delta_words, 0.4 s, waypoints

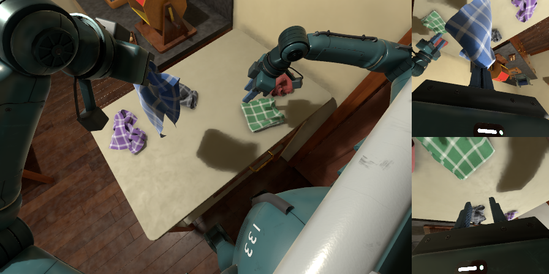R 91 522 407, -41 91 6, -21 -3 -98, 40. L -148 259 272, 6 81 58, -94 -14 30, 3. Base. Camera 1505, -8 90 43, 100 9 0

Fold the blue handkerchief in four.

R left 18 up 2 near 2 tipnear 1 ccw 5 tipleft 6 L left 6 up 2 away 2 tipnear 1 ccw 10 tipright 8 open 3 B500500500
